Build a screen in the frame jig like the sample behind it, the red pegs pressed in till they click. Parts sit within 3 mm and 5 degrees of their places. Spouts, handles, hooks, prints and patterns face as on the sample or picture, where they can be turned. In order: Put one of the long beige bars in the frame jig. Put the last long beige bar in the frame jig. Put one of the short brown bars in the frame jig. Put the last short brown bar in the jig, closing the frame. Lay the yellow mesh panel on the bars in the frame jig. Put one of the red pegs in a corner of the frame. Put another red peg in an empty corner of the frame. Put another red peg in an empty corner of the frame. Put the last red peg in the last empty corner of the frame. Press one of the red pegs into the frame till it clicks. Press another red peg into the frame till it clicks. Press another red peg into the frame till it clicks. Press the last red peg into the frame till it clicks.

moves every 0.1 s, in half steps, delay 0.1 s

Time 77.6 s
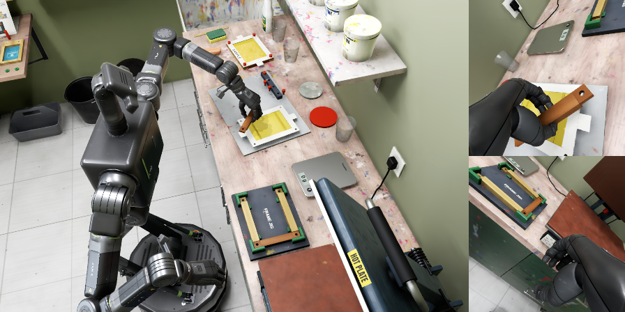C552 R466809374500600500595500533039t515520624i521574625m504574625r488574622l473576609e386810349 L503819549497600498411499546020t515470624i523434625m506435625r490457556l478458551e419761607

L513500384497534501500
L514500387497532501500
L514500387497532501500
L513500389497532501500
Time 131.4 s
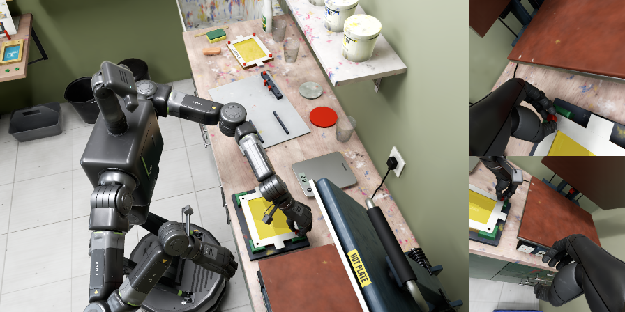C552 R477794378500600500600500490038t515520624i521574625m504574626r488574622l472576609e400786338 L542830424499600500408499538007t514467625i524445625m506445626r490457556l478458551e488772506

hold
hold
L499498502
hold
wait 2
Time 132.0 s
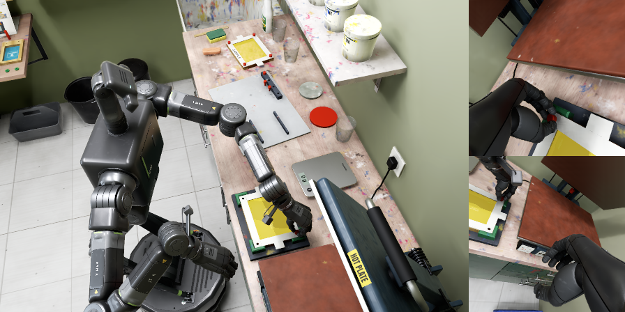C552 R477794378500600500600500490038t515520624i521574625m504574626r488574622l472576609e400786338 L542830424499600500408499538007t514467625i524445625m506445626r490457556l478458551e488772506

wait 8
Lt501485495i498506497m500508496
Lt500494498i499503499m500503498
Lt500501500i501500500m500499500
Lt500501500i500499500
Lt500501500i500498500m500498500
Lt500502500i500498500m500498500
Lt500504500i500495500m500495500
Lt500506500i500492500m500491500r500502503l500501501
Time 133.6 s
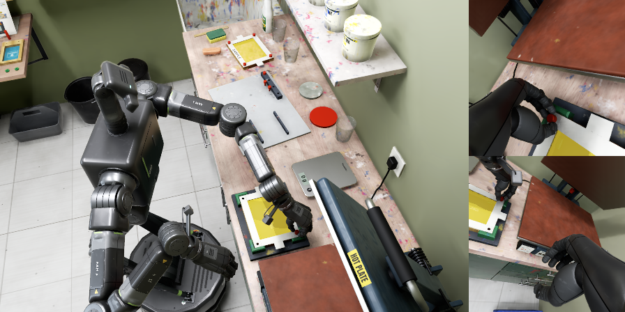C552 R477794378500600500600500490038t515520624i521574625m504574626r488574622l472576609e400786338 L542830424499600500408499538012t514470625i524443625m506443626r490457556l478458551e488772506

L497496501t501503499r500502506l500502505
Lt501500499i500495500r500501504l500501504
Li500498500r500500503l501501506
Lt500499500r500500502
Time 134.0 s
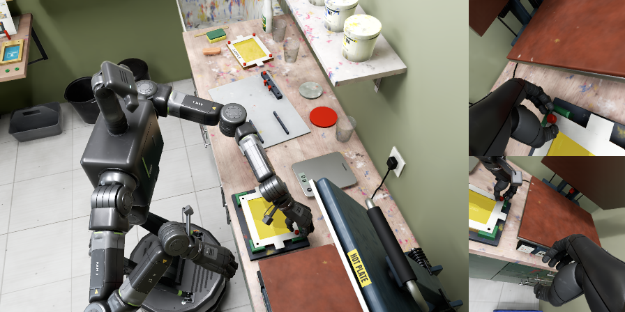C552 R477794378500600500600500490038t515520624i521574625m504574626r488574622l472576609e400786338 L542830424499600500408499538025t515474624i524435625m506434626r490459561l478460555e488772506

Ll501501504
L499500504r500500502l500500502
L499502504r500500502
L499500504
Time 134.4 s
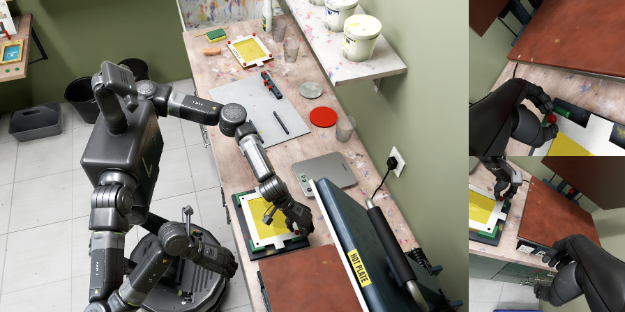C552 R477794378500600500600500490038t515520624i521574625m504574626r488574622l472576609e400786338 L542830424499600500408499538024t515473624i524434625m506433626r490459563l479461559e488772506

L497494501m500500499r500500502
L497490501
L497484501
L499480504
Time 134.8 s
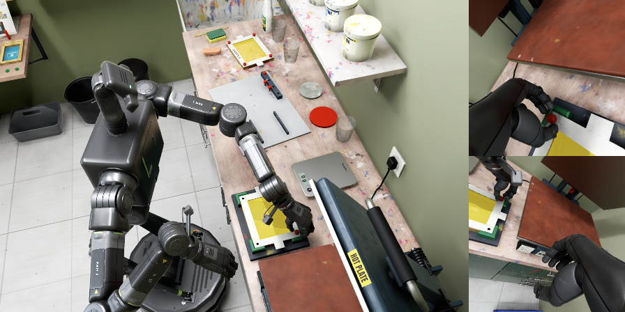C552 R477794378500600500600500490038t515520624i521574625m504574626r488574622l472576609e400786338 L542830424499600500408499538024t515473624i524434625m506433625r490459565l479461560e488772506

L498480508
L497476522500496500500
L495470541500494500500
L494466570500492500500
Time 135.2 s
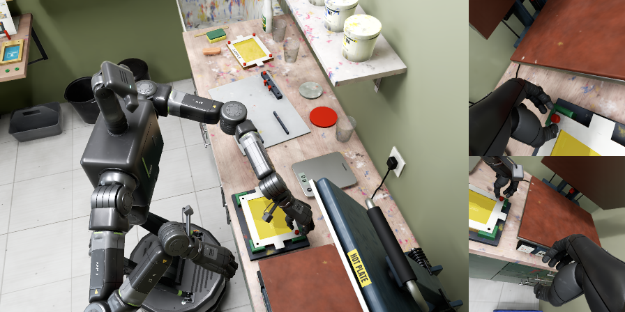C552 R477794378500600500600500490038t515520624i521574625m504574626r488574622l472576609e400786338 L542827425499600500407499537024t515473624i524434625m506433625r490459566l479461560e488770508

L492466596498490499500e516478594
L490470615500488500500e511476609
L489478618500486500500
L489488618500486500500
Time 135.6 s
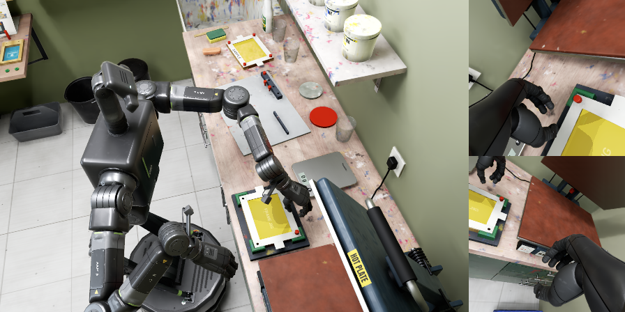C552 R477794378500600500600500490038t515520624i521574625m504574626r488574622l472576609e400786338 L541820442500600500405500531024t515473624i524434625m506433625r490459566l479461560e491766525

L489494618500486500500
L490498619501486503500e480496599
L489498618501486503500e475494597
L490498619500486500500e471488596
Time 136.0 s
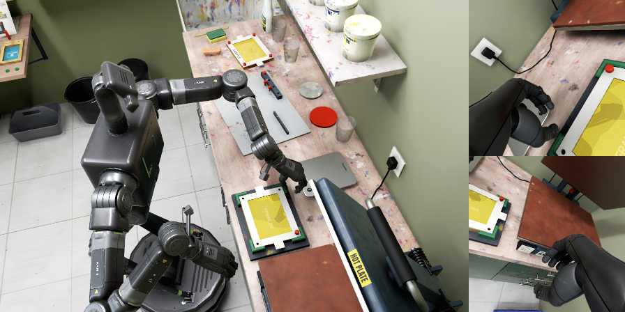C552 R477794378500600500600500490038t515520624i521574625m504574626r488574622l472576609e400787338 L539819465500600500402500522024t515473624i524434625m506433625r490459566l479461560e489766546

L489502618500486500500
L490498619500486500500
L489494616501486503500
L490498619501486503500
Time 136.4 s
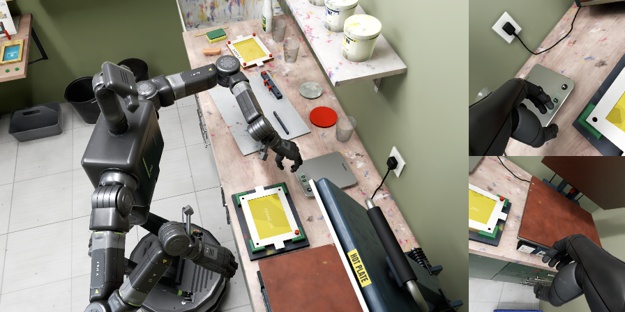C552 R477794378500600500600500490038t515520624i521574625m504574626r488574622l472576609e400787338 L537819488500600500401500512024t515473624i524434625m506433625r490459566l479461560e482765565

L490498619500486500500e442496582
L490500619500488500500e440492575
L490500619500486500500e437492570
L489502616500486500500e435498565
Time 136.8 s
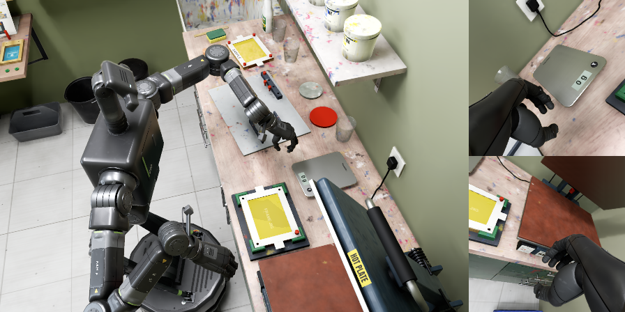C552 R477794378500600500600500490038t515520624i521574625m504574626r488574622l472576609e400787338 L535818511500600500400500503024t515473624i524434625m506433625r490459566l479461560e471764581

L490498615500486500500e431496562
L491498617500486500500e431492555
L490498619502486501500
L491498617502486501500
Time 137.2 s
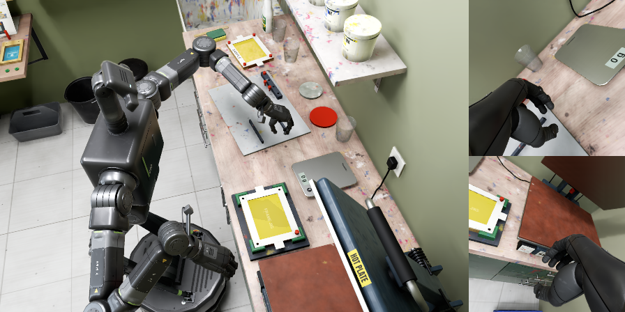C552 R477794378500600500600500490038t515520624i521574625m504574626r488574622l472576609e400787338 L534819535500600500400500493024t515473624i524434625m506433625r490459566l479461560e457763593

L491498617500486500500
L491500617500486500500
L491498617500486500500
L491498617500486500500
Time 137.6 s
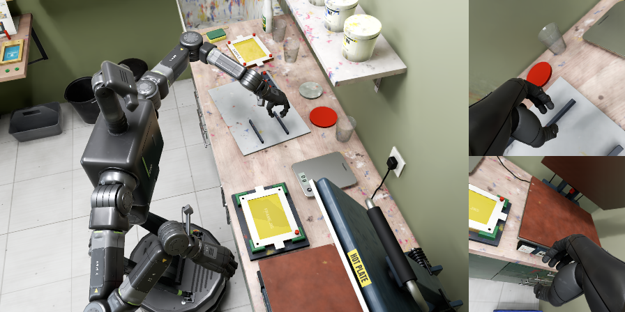C552 R477794378500600500600500490038t515520624i521574625m504574626r488574622l472576609e400787338 L532819558500600500401500484024t515473624i524434625m506433625r490459566l479461560e444763601

L491498617500486500500
L492502615500486500500
L492506615500486500500
L492512615502486501500
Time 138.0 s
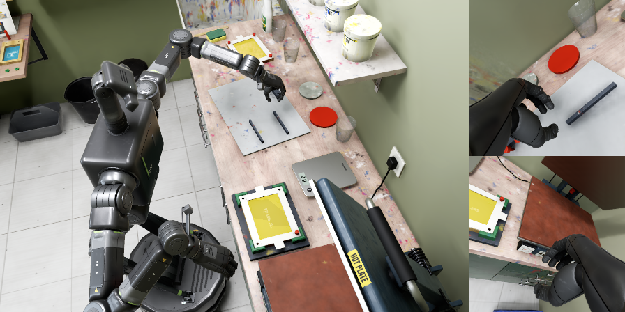C552 R477794378500600500600500490038t515520624i521574625m504574626r488574622l472576609e400787338 L530819578500600500403500475024t515473624i524434625m506433625r490459566l479461560e434762605

L492516613502488501500
L492522607500488500500
L492524596501488498500
L492522575501490498500
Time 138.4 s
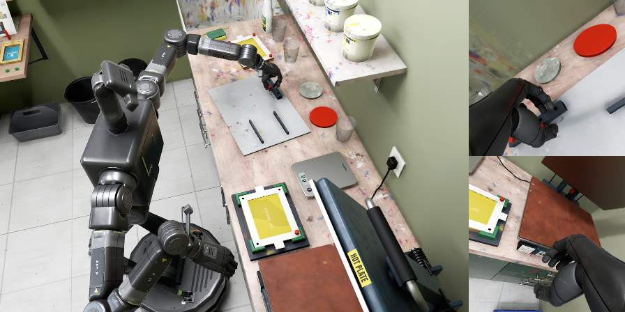C552 R477794378500600500600500490038t515520624i521574625m504574626r488574622l472576609e400787338 L528822604500600500406499466024t515473624i524434625m506433625r490459566l479461560e428762607

L496520549502494501500
L500516525
L502512507
hold
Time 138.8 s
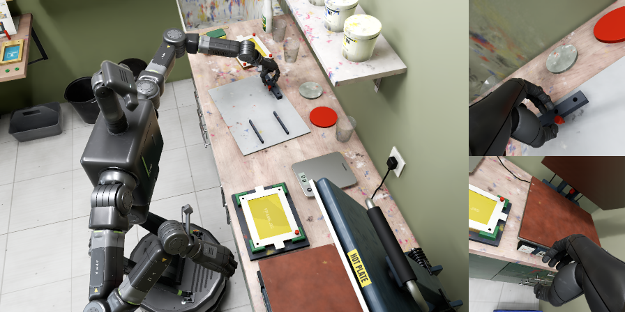C552 R477794379500600500600500490038t515520624i521574625m504574626r488574622l472576609e400787338 L527826615500600500408500462024t515473624i524434625m506433625r490459566l479461560e428763607

hold
hold
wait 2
L501500496
L502500494
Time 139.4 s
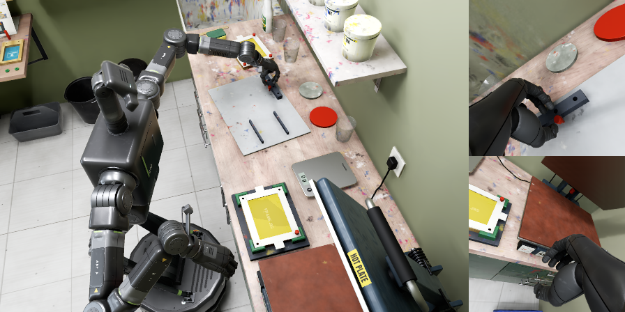C552 R477794379500600500600500490038t515520624i521574625m504574626r488574622l472576609e400787338 L527828615500600500408500462024t515473624i524434625m506433625r490459566l479461560e428763607

hold
hold
hold
L501506498
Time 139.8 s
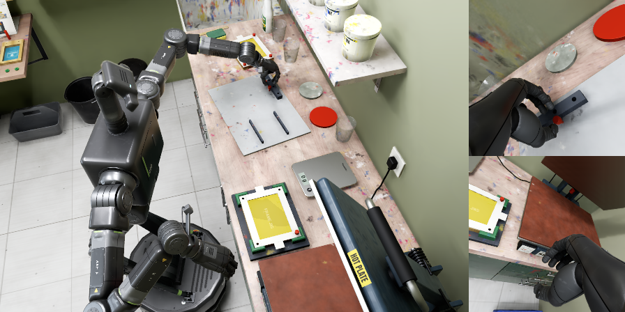C552 R477794378500600500600500490038t515520624i521574625m504574626r488574622l472576609e400787338 L528828615500600500408500461024t515473624i524434625m506433625r490459566l479461560e428763607

L500514500
L500522500
L500522500
L501520498
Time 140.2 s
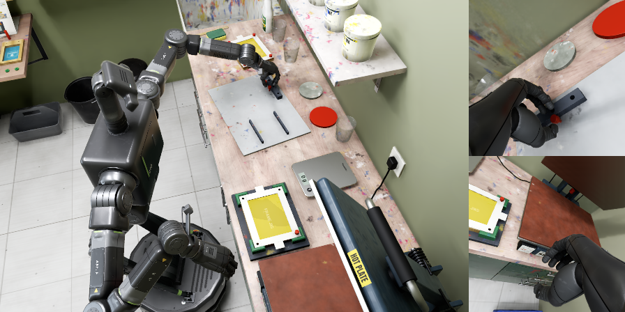C552 R477794378500600500600500490038t515520624i521574625m504574626r488574622l472576609e400787338 L528831615500600500408500462024t515473624i524434625m506433625r490459566l479461560e429763607

L501514498
hold
hold
hold
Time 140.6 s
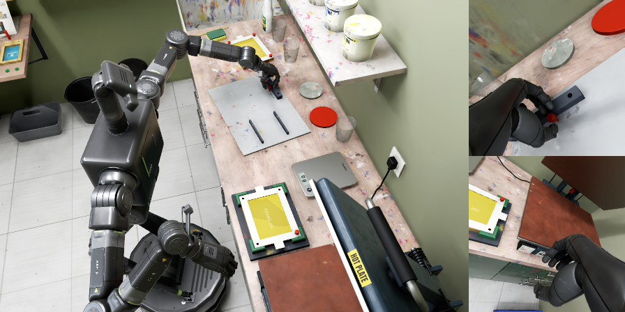C552 R477794379500600500600500490038t515520624i521574625m504574626r488574622l472576609e400787338 L528833615500600500408500461024t515473624i524434625m506433625r490459566l479461560e429764607

hold
L501500498
L501502498
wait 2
L501502498500500500500t500496500i500504500m500504500
hold
Lt500496500i500504500m500504500
Lt500496500i500505500m500504500
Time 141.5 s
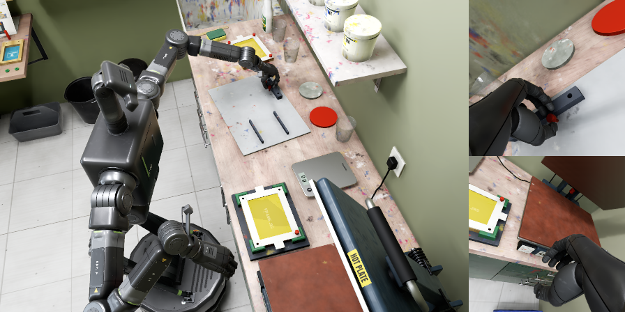C552 R477794378500600500600500490038t515520624i521574625m504574626r488574622l472576609e400787338 L528833615501600500408501461018t515470624i524436625m506437625r490459566l479461560e429764607

Lm500504500
L498502499t500496500i500505500m500504500
Lt500501500i500505500m500504500
Li500505500m500499500
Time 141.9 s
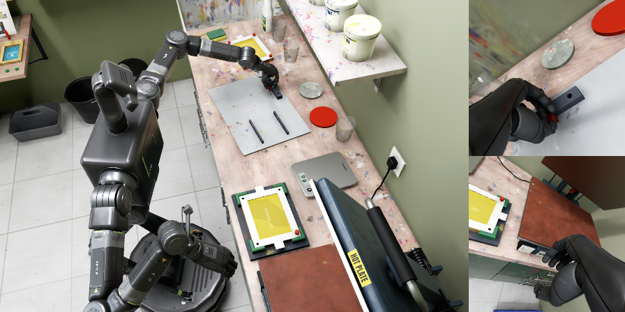C552 R477794378500600500600500490038t515520624i521574625m504574626r488574622l472576609e400787338 L528833615501600500408501461011t515467624i524440625m506440625r490459566l479461560e429764607

Li500506500m500499500
Li499506500
Lt500496499i499502499m500502499
Lt501489497i498505497m500506498r500500498l500500498
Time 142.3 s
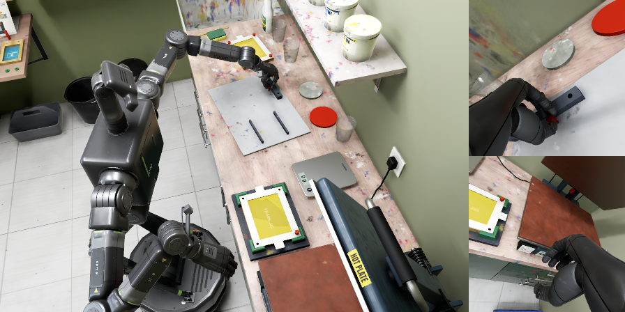C552 R477794378500600500600500490038t515520624i521574625m504574626r488574622l472576609e400787338 L528833615501600500408501461011t515469624i524445626m506440625r490459566l479461560e429764607

Lt502483495i498507496m500508497r500500497l501500497
Lt502483495m500508497
L501498498t501484495r500500497l501499497
L501492498r499500497
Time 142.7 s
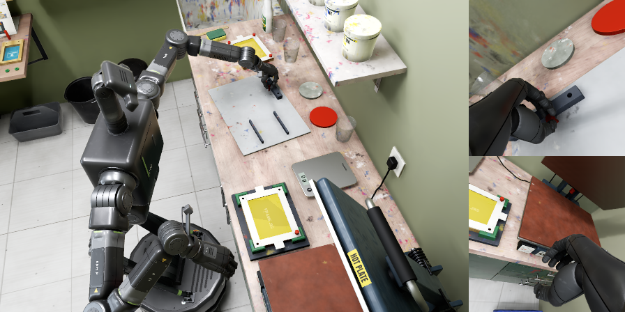C552 R477794378500600500600500490038t515520624i521574625m504574626r488574622l472576609e400787338 L527834615500600500408500461006t515466624i523447625m507441625r491459563l479461557e429764607

L501480498m499509496l500500498
L502468501t500490497i499504498m499507497r500500497l500500498
L501464496l500500498
L500470487i499504499r500499497l500499498
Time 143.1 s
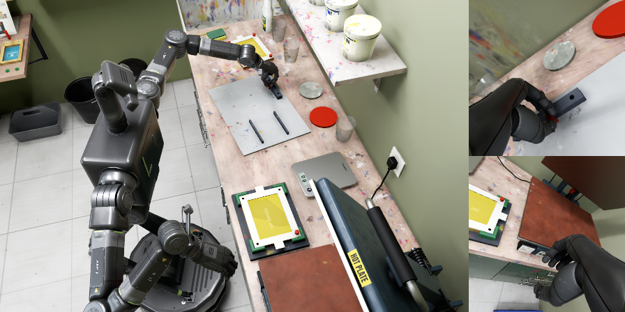C552 R477794379500600500600500490038t515520624i521574625m504574626r488574622l472576609e400787338 L528830615500600500408500461006t515466624i523447625m506441625r490460559l479460554e428763607

L496472467500504500500l500499498
L494466441500506500500
L492460415500510500500r500499499l500499499
L489458398500512500500
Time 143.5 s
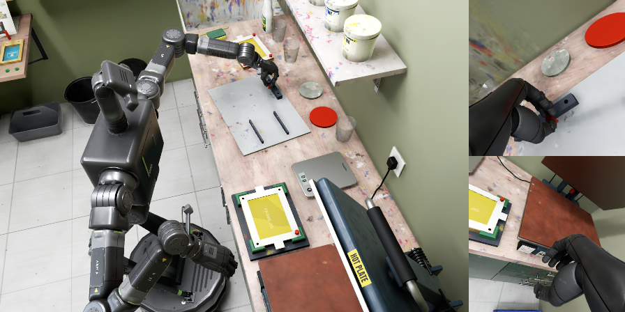C552 R477794379500600500600500490038t515520624i521574625m504574626r488574622l472576609e400787338 L527825609500600500407500463007t515466624i523447625m506441625r490459557l478459552e427763607

L490462389500512500500t500488496r500499499
L489470387499512502500t500486495i499505497m500508496r499499499e511494499
L489482385499512502500t501485495i499506498m500509496e520494498
L491492387499512502500i499506498e525498495
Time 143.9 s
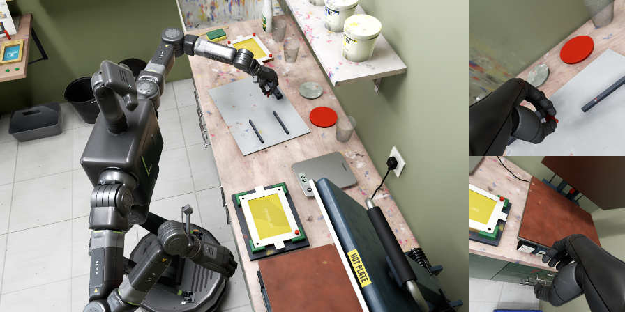C552 R477794378500600500600500490038t515520624i521574625m504574626r488574622l472576609e400787338 L524817586500600500404500472006t515465624i524447625m506441625r490458556l478458551e427762607

L491498387500514500500e532502494
L490500389500514500500e539500492
L489498387498514499500
L489498385497512501500
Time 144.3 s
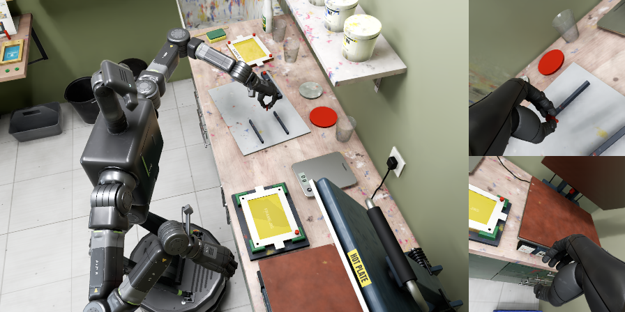C552 R477794378500600500600500490038t515520624i521574625m504574626r488574622l472576609e400787338 L522817564500600501402500480006t515465624i524447625m507441625r489457556l478458551e433761606

L489498387499512502500
L489500387499512502500
L488500389500514500500
L489500387500514500500e572502460
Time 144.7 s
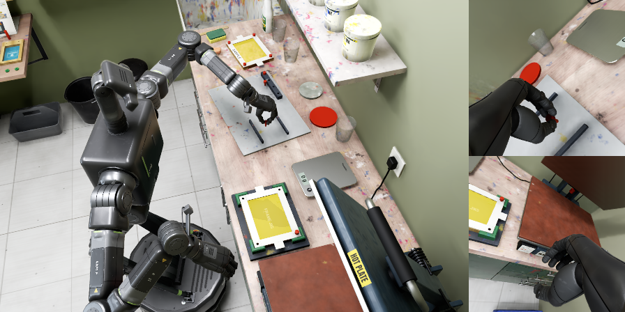C552 R477794378500600500600500490038t515520624i521574625m504574626r488574622l472576609e400787338 L520817541500600500401500489006t515465624i524448625m507441625r489457556l478458551e444762601

L489498387500514500500e577500452
L489498387500512500500e576502449
L488500389500512500500e577504439
L489498387498512499500e574504434
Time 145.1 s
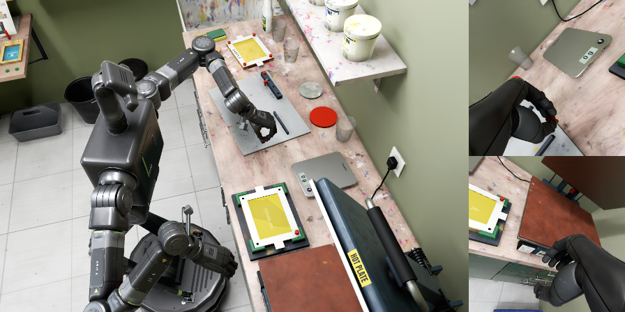C552 R477794378500600500600500490038t515520624i521574625m504574626r488574622l472576609e400787338 L517816519500600500400500498006t515465624i524448625m507441625r489457556l478458551e459763593

L487502391500512500500i498504498m499510495e572506429
L487496391498512499500e567502425
L488500389500514500500
L488498389500514500500
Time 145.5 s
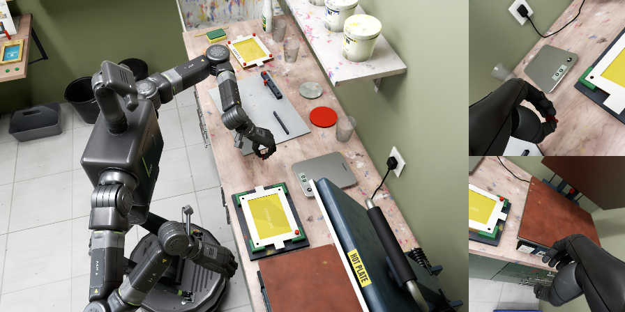C552 R477794378500600500600500490038t515520624i521574625m504574626r488574622l472576609e400787338 L515817497500600500400500506006t515465624i523447625m506441625r489457556l478458551e473764578

L488498389500514500500
L487498391498512499500e546504404
L487500391498512499500e541500402
L487498391498512499500
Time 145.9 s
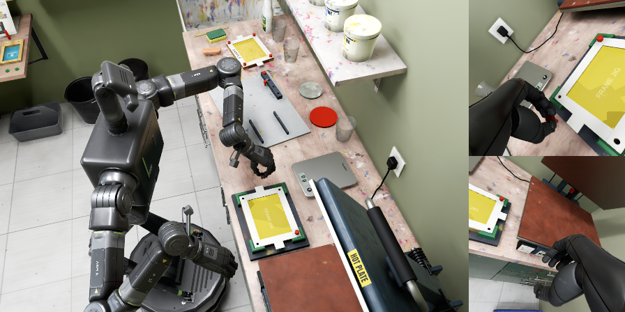C552 R477794378500600500600500490038t515520624i521574625m504574626r488574622l472576609e400787338 L513817474500600500401500515006t515465624i523447625m506441625r489457556l478458551e484765560

L487500391500512500500
L487498391500512500500
L487500391500514500500e515500397
L487502393498514499500e508500399
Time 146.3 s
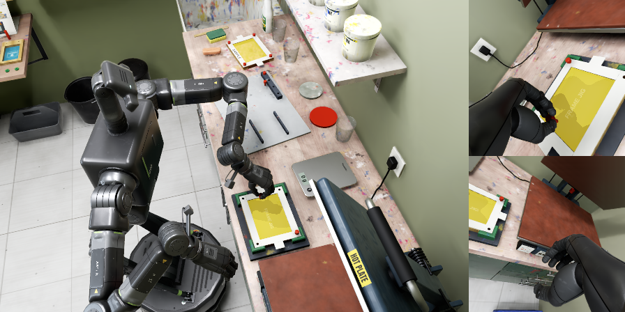C552 R477794378500600500600500490038t515520624i521574625m504574626r488574622l472576609e400787338 L511817452500600501403500523006t515465624i523447625m506441625r489457556l478458551e490766540

L486506390498514499500e502502398
L486510390498512499500e496510398
L487514397498512499500e489512404
L489516406498510499500e485512411
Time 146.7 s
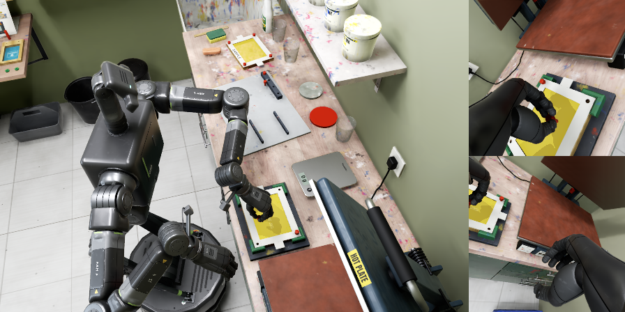C552 R477794378500600500600500490038t515520624i521574625m504574626r488574622l472576609e400786338 L508818432500600500405499531006t515465624i523447625m506441625r489457556l478458551e491766520

L491516424498508499500
L493516449500506500500t500485495i500504499
L495512471
L497510489499502497500
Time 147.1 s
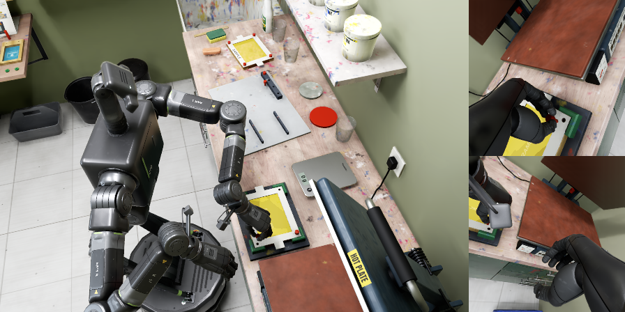C552 R477794378500600500600500490038t515520624i521574625m504574626r488574622l472576609e400786338 L507822415499600501407499537006t515465624i524447625m506441625r489457556l478458551e488768505

hold
hold
hold
hold
hold
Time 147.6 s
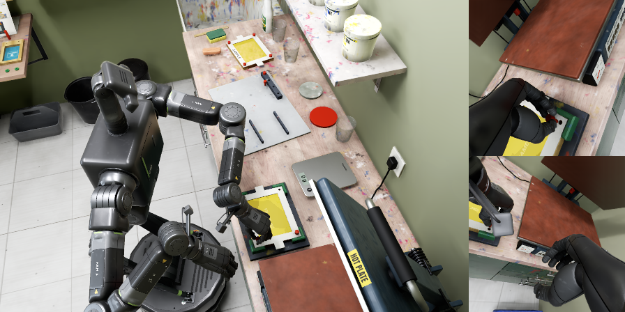C552 R477794378500600500600500490038t515520624i521574625m504574626r488574622l472576609e400786338 L507823414500600500407500538006t515465624i524447625m506441625r489457556l478458551e487769504

hold
L498496506
hold
L498496506
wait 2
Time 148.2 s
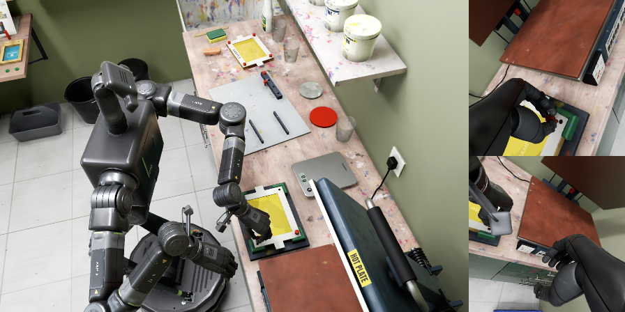C552 R477794378500600500600500490038t515520624i521574625m504574626r488574622l472576609e400786338 L506823415500600500407500538006t515465624i524447625m506441625r489457556l478458551e488769504

hold
L499500502
L500504500
L501510498
L499510497e496518494
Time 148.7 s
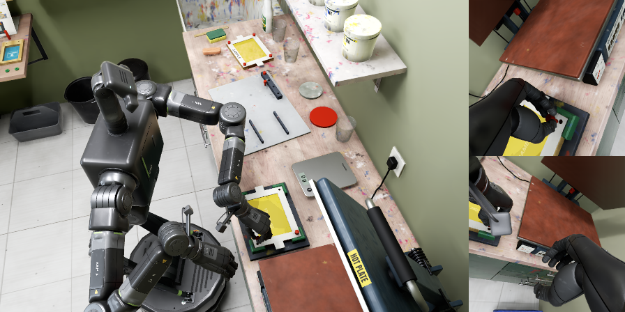C552 R477794378500600500600500490038t515520624i521574625m504574626r488574622l472576609e400786338 L507824415500600500407500537006t515465624i524447625m506441625r489457556l478458551e487770504

L498510499e495526496
L497510501e495526496
L499510502
L499510502
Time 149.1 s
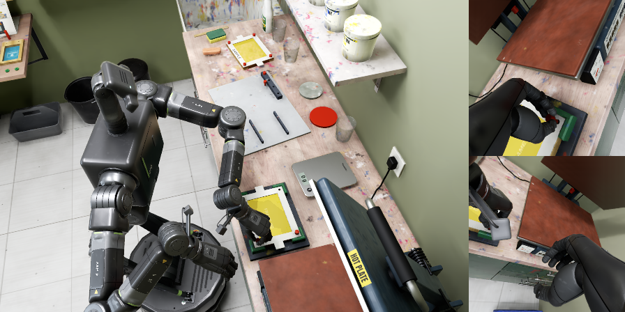C552 R477794378500600500600500490038t515520624i521574625m504574626r488574622l472576609e400786338 L507826414500600500407500538006t515465624i524447625m506441625r489457556l478458551e487774504

L499510502
L499510504
L499510504
L499512504i499502499m499511495
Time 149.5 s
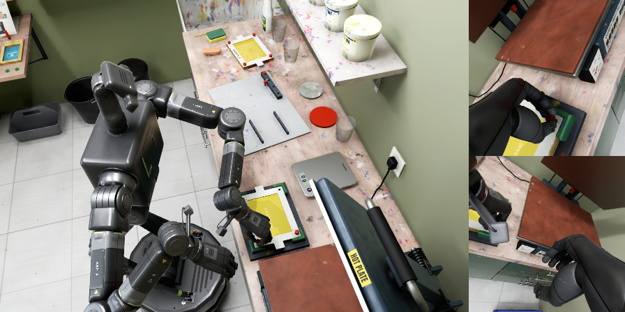C552 R477794378500600500600500490038t515520624i521574625m504574626r488574622l472576609e400786338 L507828414501600500407501538006t515465624i524447625m506441625r489457556l478458551e486775504

L499512502
L499510502
hold
L501504503
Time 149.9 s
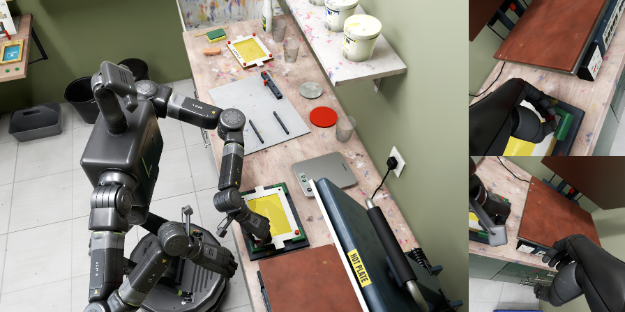C552 R477794378500600500600500490038t515520624i521574625m504574626r488574622l472576609e400786338 L506830414500600500407500538005t515465624i524447625m505441625r489457556l478458551e486776504

L501504503
hold
L499498502
hold
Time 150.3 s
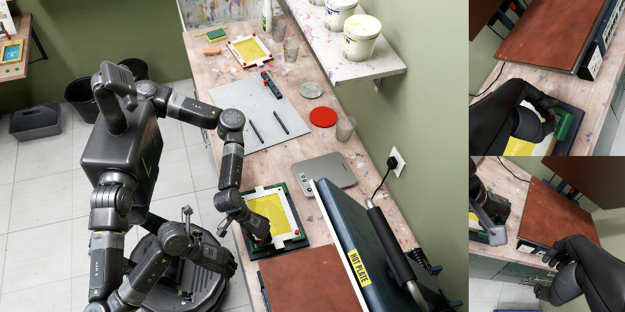C552 R477794378500600500600500490038t515520624i521574625m504574626r488574622l472576609e400786338 L507830414500600500407500537005t515465624i524447625m505441625r489457556l478458551e486777504

Lt499485495
hold
hold
L499498502
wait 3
Lt499491497m500507497
Lt500498499i500501500m500502499
Lt500501500i500499500m500499500
Lt500501500i500498500m500499500
Lt500502500i500497500m500498500
Lt500502500i500497500m500498500
Lt500507500i500491500m500493500r500501502l500501501
